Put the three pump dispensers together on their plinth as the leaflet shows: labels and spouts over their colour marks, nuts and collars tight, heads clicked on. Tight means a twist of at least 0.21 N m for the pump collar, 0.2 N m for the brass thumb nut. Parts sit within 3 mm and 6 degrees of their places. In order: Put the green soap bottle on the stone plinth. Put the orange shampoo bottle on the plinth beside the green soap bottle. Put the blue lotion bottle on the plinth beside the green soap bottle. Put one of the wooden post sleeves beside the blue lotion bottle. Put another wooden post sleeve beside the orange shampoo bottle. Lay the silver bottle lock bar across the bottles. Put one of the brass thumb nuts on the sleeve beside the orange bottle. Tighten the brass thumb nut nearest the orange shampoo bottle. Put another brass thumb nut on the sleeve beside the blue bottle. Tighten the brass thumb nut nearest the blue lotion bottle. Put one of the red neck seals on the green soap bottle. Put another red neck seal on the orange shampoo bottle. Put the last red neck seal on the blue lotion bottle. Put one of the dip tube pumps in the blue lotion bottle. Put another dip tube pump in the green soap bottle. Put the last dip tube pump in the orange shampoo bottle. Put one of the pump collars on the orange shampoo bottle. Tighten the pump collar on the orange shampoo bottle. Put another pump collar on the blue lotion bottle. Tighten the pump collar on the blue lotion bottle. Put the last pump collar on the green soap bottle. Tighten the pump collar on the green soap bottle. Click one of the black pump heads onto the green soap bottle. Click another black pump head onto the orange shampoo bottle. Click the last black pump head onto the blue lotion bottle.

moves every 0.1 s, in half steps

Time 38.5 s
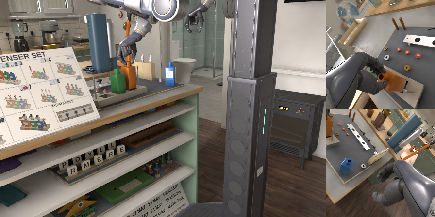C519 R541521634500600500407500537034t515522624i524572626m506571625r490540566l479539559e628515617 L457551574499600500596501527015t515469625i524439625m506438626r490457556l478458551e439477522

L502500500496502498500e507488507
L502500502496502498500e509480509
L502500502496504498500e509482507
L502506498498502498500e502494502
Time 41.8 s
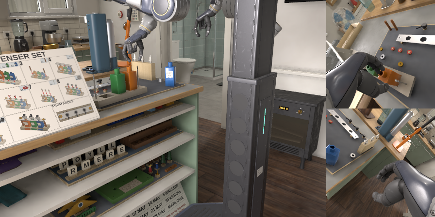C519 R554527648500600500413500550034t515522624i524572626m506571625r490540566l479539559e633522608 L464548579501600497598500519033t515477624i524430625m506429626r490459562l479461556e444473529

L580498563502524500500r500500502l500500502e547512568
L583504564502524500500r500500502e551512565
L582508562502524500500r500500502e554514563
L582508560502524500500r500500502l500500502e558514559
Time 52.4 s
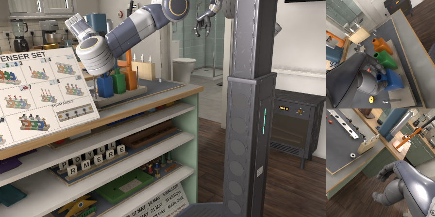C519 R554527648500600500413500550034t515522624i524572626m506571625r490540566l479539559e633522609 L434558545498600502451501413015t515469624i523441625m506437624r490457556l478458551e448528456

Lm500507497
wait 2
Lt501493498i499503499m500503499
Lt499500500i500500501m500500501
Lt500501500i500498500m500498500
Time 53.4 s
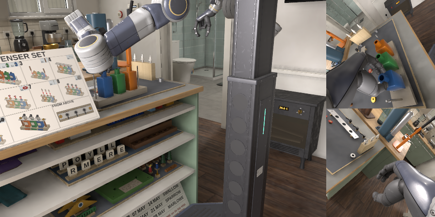C519 R554527648500600500413500550034t515522624i524572626m506571625r490540566l479539559e633522608 L433554545498600502451500413028t515475624i524434625m507431625r490457557l478459551e447526456

L502462500t500504500i500493500m500496500r500501504l500501504e488476499
L502476500r500502506l501502504
Lr500502505l501501504
Lr500501504l501501504
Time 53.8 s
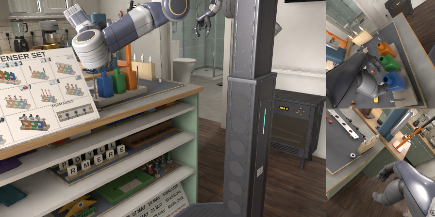C519 R554527648500600500413500550034t515522624i524572626m506571625r490540566l479539559e633522608 L433550545498600502451501413034t515478624i524430625m507429625r490459564l479461557e445523456

L502500498i500499500
Lm500500501r500500502
Lt500504501i499494502m499504499
Lt500514502i497483503m499516487
Lt500526501i494473501m499524470
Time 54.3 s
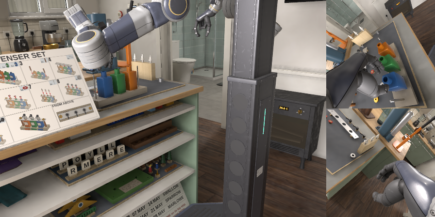C519 R554527648500600500413500550034t515522624i524572626m506571625r490540566l479539559e633522608 L434550545498600502451501413039t515482625i523422627m506434622r490459566l479461559e445523456

Lt500527498i493474497m500523456
Lt500522497i494482496l500500501
Lm501503483
Lm500501494
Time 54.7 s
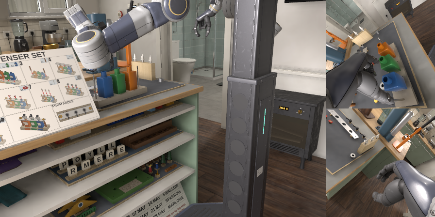C519 R554527648500600500413500550034t515522624i524572626m506571625r490540566l479539559e633522608 L434550545498600502451501413070t515511623i515395624m506457579r490459566l479461560e445523456

Lm500499495
L500498500t500492501i500504501
L490500505500494500500t500484501i500512501
L479500512500484500500t500484501i500512501
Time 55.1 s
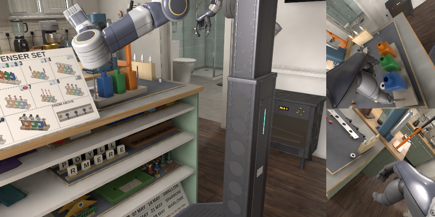C519 R554527648500600500413500550034t515522624i524572626m506571625r490540566l479539559e633522608 L433550546498600502452500412062t515505624i515401626m506456574r490459566l479461560e445523456

L462500524500474500500t500487500i500509499
L447500533500466500500t500487500i500509499
L442500540502462500500t500485500i500512500e484492524
L442502540502462500500t500486500i500513500e484490524
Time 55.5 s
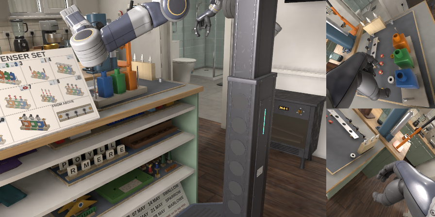C519 R554527648500600500413500550034t515522624i524572626m506571625r490540566l479539559e633522608 L422550553499600501474501403037t515487624i515415625m506456574r490459566l479461560e442522461

L443502538500462500500t500489500i500513500e483488528
L441502538500462500500t500497500e483486530
L442502540500462500500t500499500i500504500r500500499l500500499e483486532
L442504540500462500500i500502500r500501500l500499500e483488536
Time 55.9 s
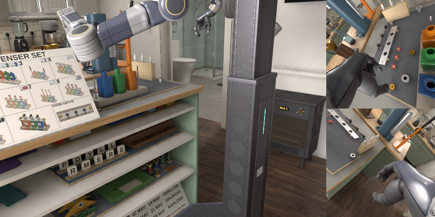C519 R554527648500600500413500550034t515522624i524572626m506571625r490540566l479539559e633522608 L409551562499600501503501400022t515479624i515427625m506456574r490459566l479461560e438519467

L441506538500462500500t500501500i499500500e484488538
L441506538500460502500t500495499i500506499m500500499r500500499l500500499e484486540
L441506538500460502500t500497500i500503500m500500501r499500500l500501500e486486544
L441506538502462502500t500496500i500503500m500501500e486486548
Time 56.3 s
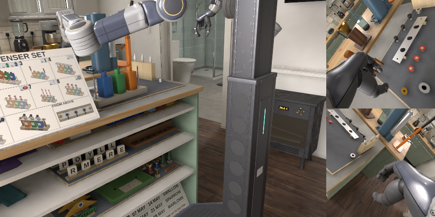C519 R554527648500600500413500550034t515522624i524572626m506571625r490540566l479539559e633522608 L396552571500600500531500405018t515476624i515430625m506456573r490460565l479461559e435516476

L442506540502462500500t501492499i501507499m500500498r500500498l500500498e487482551
L442508540500462500500t500499500i500502500m501500500r500500501l501500500
L442510540500460502500t500502500i500499500m500500501
L441514538500460502500m500500502
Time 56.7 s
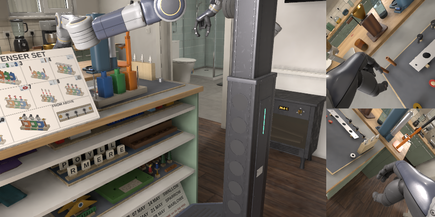C519 R554527648500600500413500550034t515522624i524572626m506571625r490540566l479539559e633522608 L383555580500600501557500418014t515473624i516433625m507457573r490460566l479461559e433512488

L441516538500462500500l500500501
L443518538500462500500
L449528535498466502500
L457538528498472502500
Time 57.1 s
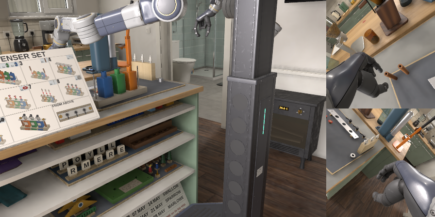C519 R554527648500600500413500550034t515522624i524572626m506571625r490540566l479539559e633522608 L372558588501600500576500435017t515476624i516430625m506457574r490460566l479461560e434509506

L475542514500482502500
L492542503
L500538496
L502530496
